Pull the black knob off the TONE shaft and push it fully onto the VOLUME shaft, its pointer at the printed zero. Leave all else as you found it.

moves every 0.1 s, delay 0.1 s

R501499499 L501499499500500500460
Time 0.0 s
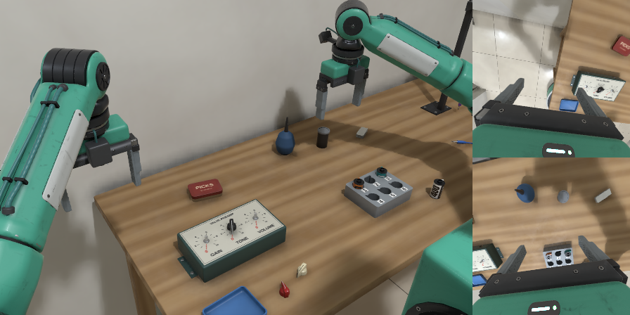C534 R561623484500600500582500557110e645607464 L445616393500600500583500556110e439600309

L507501502500502500460e500497502
L517503505500504500460e501494506
Re499498500 L530505510500507500460e501488508
Re500499500 L543509514501510500474e502481512
L549511516500512500500e504477516
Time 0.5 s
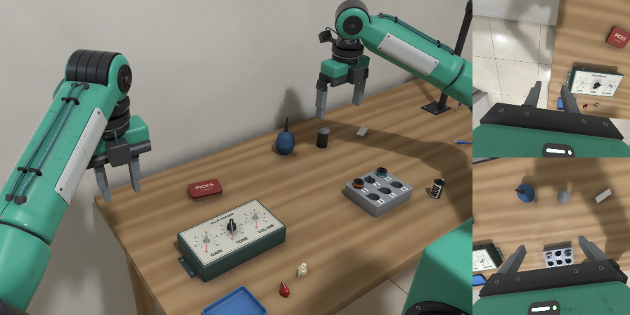C534 R561624484500600500582500557110e645607464 L457619398500600500588500547036e439594312

L550510517500512500500e506481523
L549511517500512500500e507495528
L549512517501512500500e509504533
L548514516501512500500e510505532
L547517516500512499500
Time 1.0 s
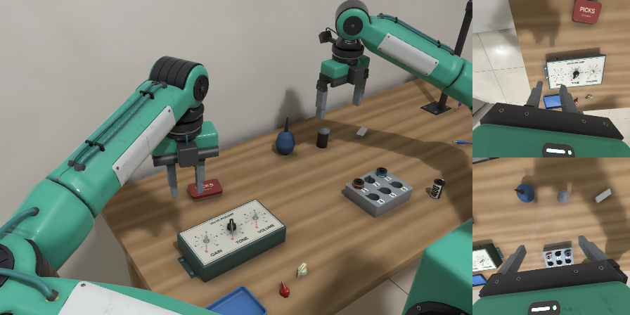C534 R561624484500600500582500557110e645607464 L484627408499600500597501526036e443590327

L540521514500512499500
L531526510500510500500
L520525506501508500500
L510520502501506499500
L503514500
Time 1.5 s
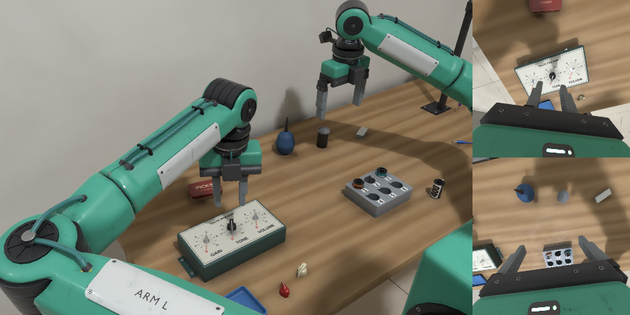C534 R562623484500600500582500557110e645607464 L498639413500600500600500508036e447597337

L500508499500501500500
L500503499
L501501499
hold
hold
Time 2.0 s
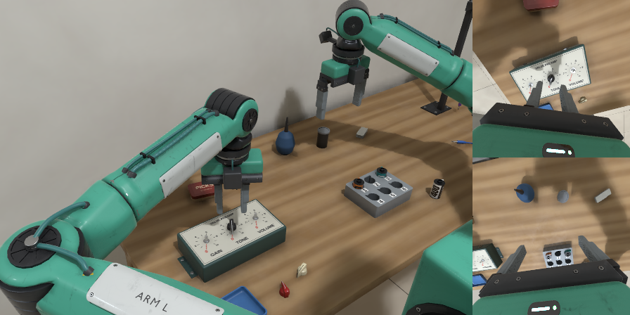C534 R562623484500600500582500557110e645607464 L499642413500600500600500507036e447598337

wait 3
L500498498
hold
hold
L500500499
L500505499
L500511499
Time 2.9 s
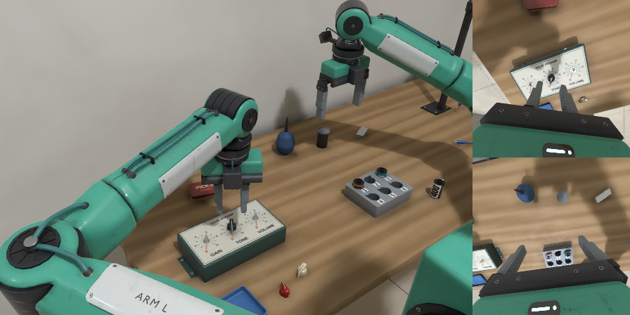C534 R562623484500600500582500557110e645607464 L499643413500600500600500507036e447599337

L500515499
L500517499
L500516499
L500514499
L500510499
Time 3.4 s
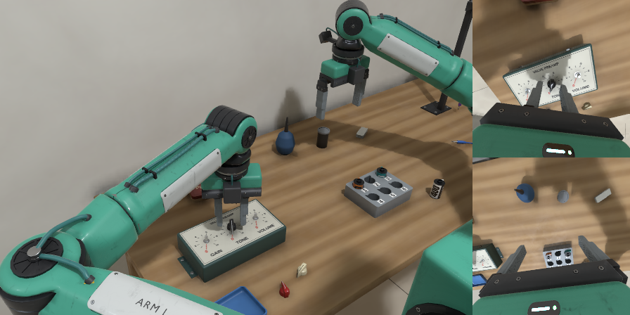C534 R562623484500600500582500557110e645607464 L498652413500600500600500507036e447603336

L500506499e500500500
hold
hold
hold
L500500499500500500464
hold
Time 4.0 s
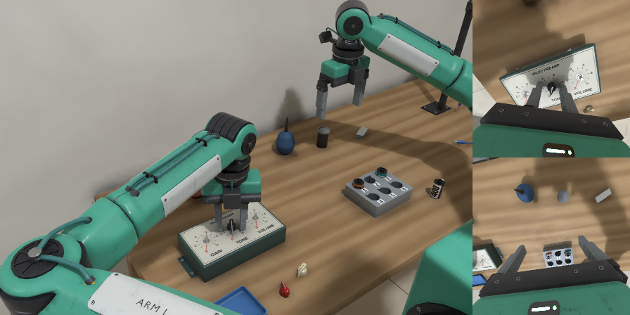C534 R562624484500600500582500557110e645607464 L498653413500600500600500507036e447603336

L501499499
hold
R500499499
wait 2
L500496499
L500492499
L500488499
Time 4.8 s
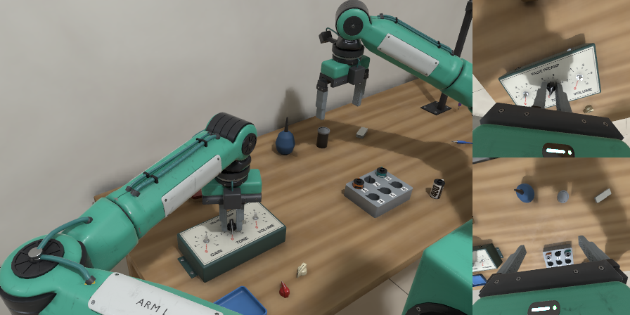C534 R562624484500600500582500557110e645607464 L499654413500600500600500507019e447603336

L501484499
L502484500
L505490502
L509496506
L513498508
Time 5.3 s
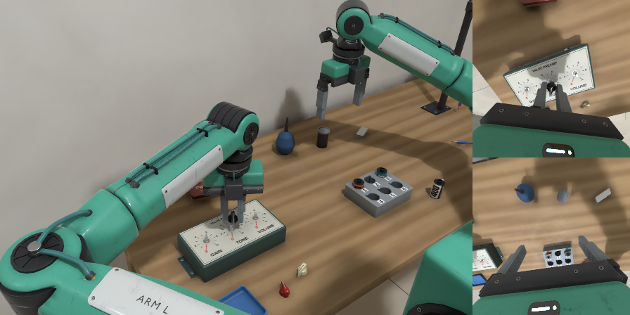C534 R562623484500600500582500557110e645607464 L500648414500600500600500507019e448601339

L516499509
L517500510
L516502510
L514504509
L511504506
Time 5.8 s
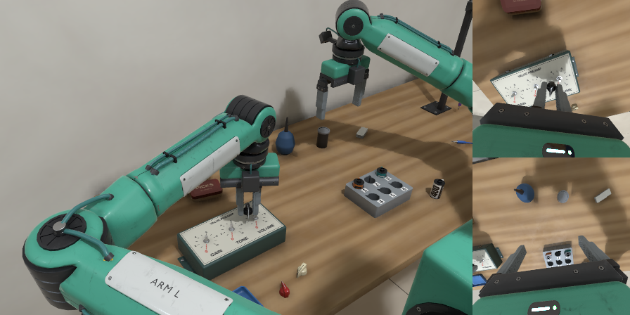C534 R562624484500600500582500557110e645607464 L508649420500600500600500507019e453602347

L507503503
L503502501
L501501499
hold
L500500499
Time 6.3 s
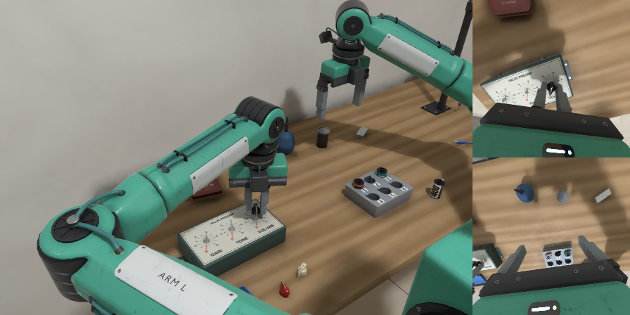C534 R562624484500600500582500557110e645607464 L511650421500600500600500507019e454602349

hold
hold
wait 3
L500501499
L500502499
L500502499
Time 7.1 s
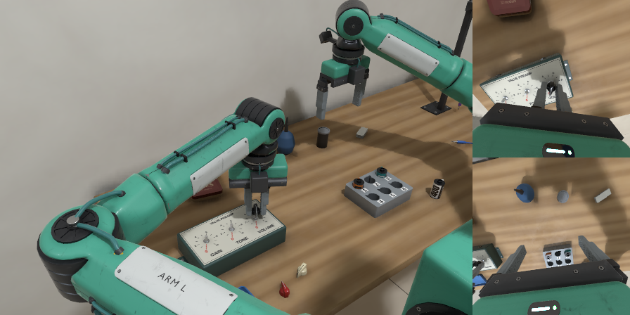C534 R562624484500600500582500557110e645607464 L511651421500600500600500507019e454603349

L500501499
L500501499
hold
hold
L500504499
L500507499
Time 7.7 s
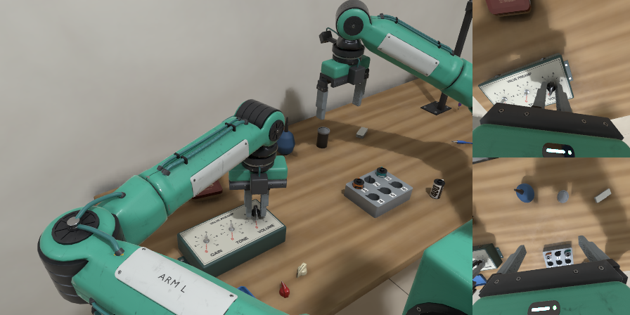C534 R562624484500600500582500557110e645607464 L511652421500600500600500507019e454603349

L500509499
L500510499
L500510499
L500510499
hold
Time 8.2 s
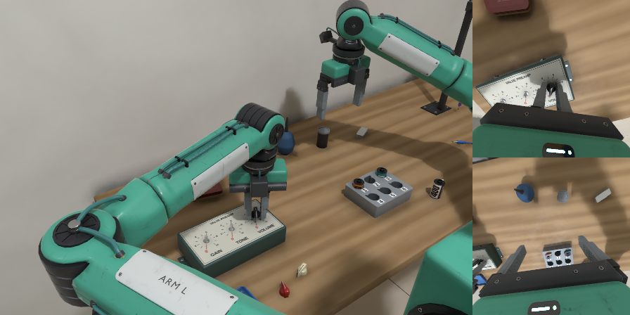C534 R562624484500600500582500557110e645607464 L511654421500600500600500507019e454605349

hold
L500503499
L500500498
L500498499
L500496499
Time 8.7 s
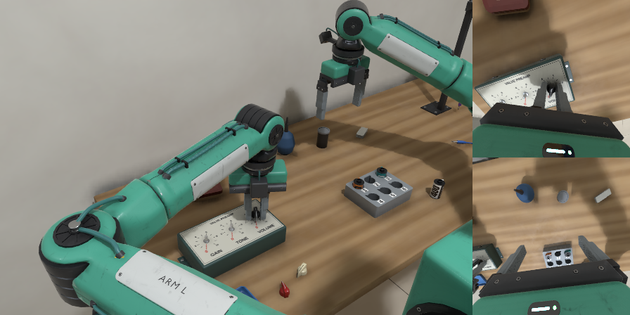C534 R562624484500600500582500557110e645607464 L511654422500600500600500507019e454605349

L500495499
Le500496500
hold
hold
L500500499500500500510
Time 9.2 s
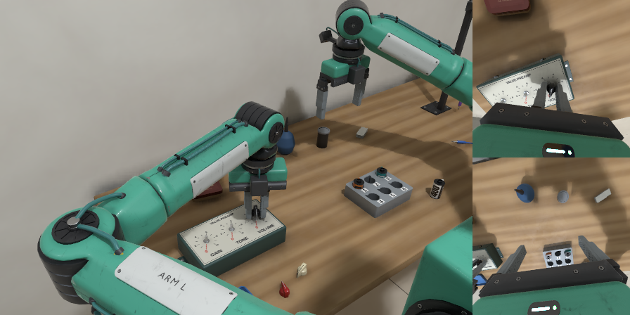C534 R562624484500600500582500557110e645607464 L511653422500600500600500507019e454603349

L500500499500500500507
hold
hold
L500498498
L500492498
L500486499
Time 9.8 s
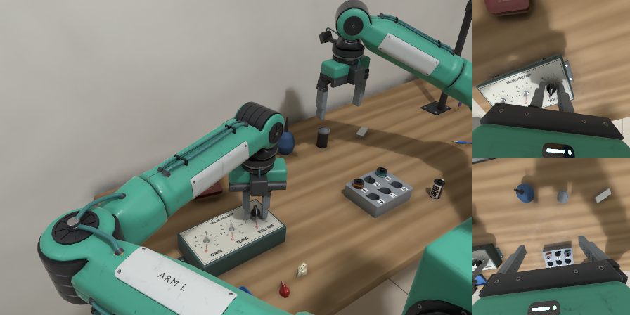C534 R562624484500600500582500557110e645607464 L511652421500600500600500507026e454603348

L501487500
L501491500
L500495500
hold
hold
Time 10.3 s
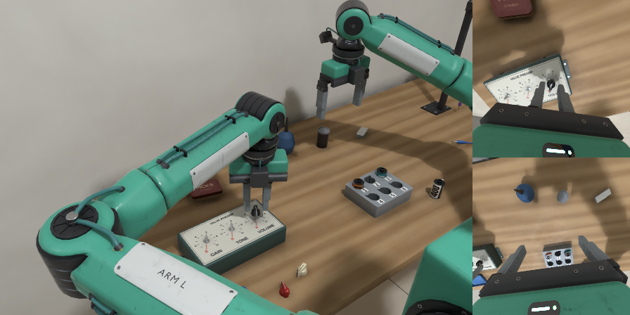C534 R562624484500600500582500557110e645607464 L511648422500600500600500507026e454601349

L500500499500500500474
hold
hold
hold
hold
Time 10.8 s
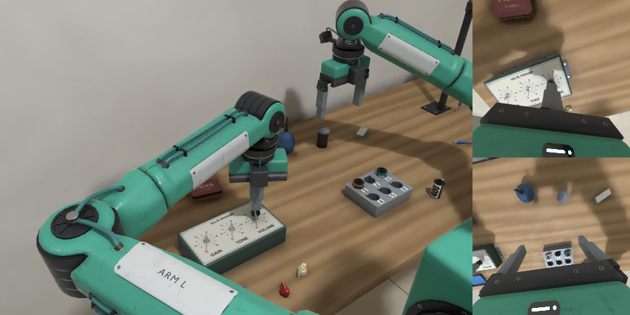C534 R562624484500600500582500557110e645607464 L511648422500600500600500507000e454601349

L500503498
L500507498
L500511499
L499513499
L498513499
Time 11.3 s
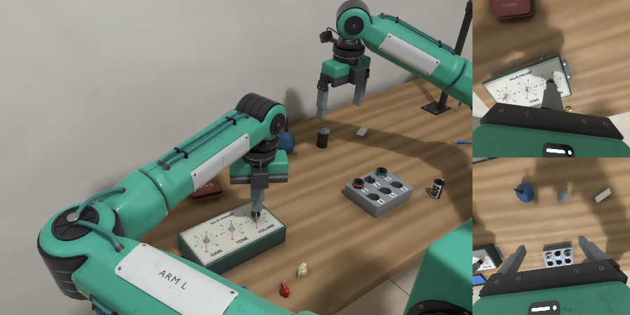C534 R562623484499600500582500557110e645607464 L511649422500600500600500507000e454602349

L498514499
L498512499
hold
hold
L498502499
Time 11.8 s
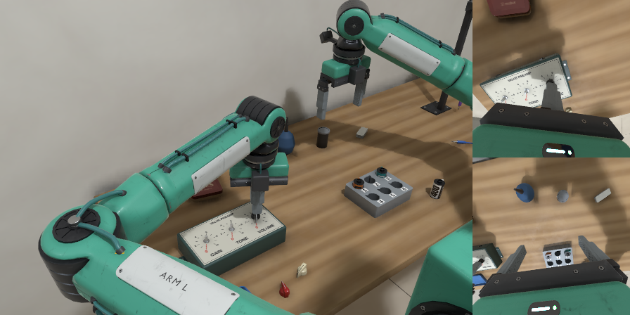C534 R562623484499600500582500557110e645607464 L511650422500600501600500507000e454603349

L498491499499500500540
L498475499500500500540e499485500
L501461498501500500540
L502458497500500501529
L501461499
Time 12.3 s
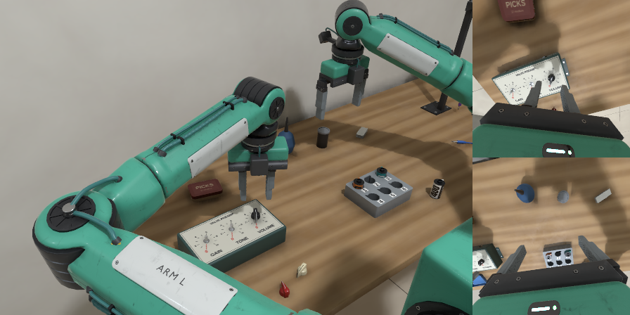C534 R562623484500600500582500557110e645607464 L511636422500600500600500507050e454595350

L500471499500500500500
L499481499
L499490499
L500496499
hold
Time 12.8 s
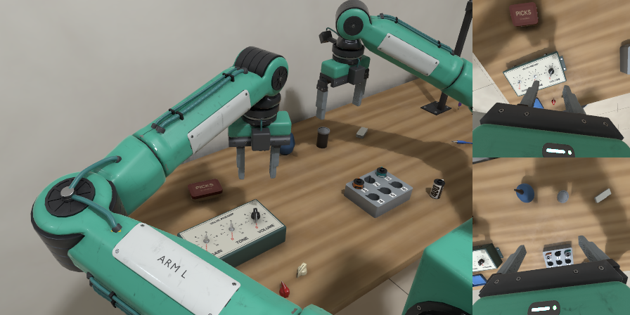C534 R562624484500600500582500557110e645607464 L511627422500600500600500507050e455590350

hold
hold
hold
hold
hold
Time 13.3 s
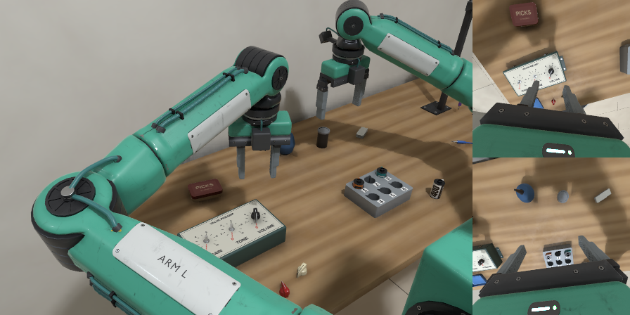C534 R562624484500600500582500557110e645607464 L511627422500600500600500507050e455590350

hold
hold
hold
hold
hold
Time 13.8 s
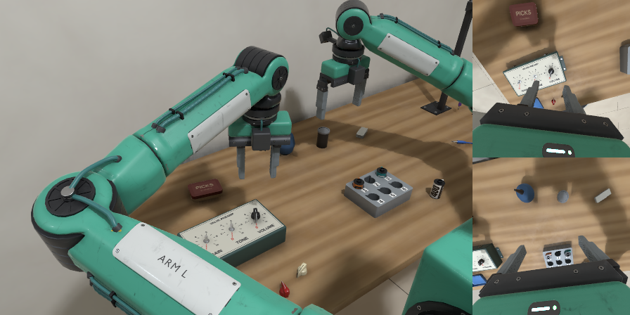C534 R562624484500600500582500557110e645607464 L511627422500600500600500507050e455590350

done
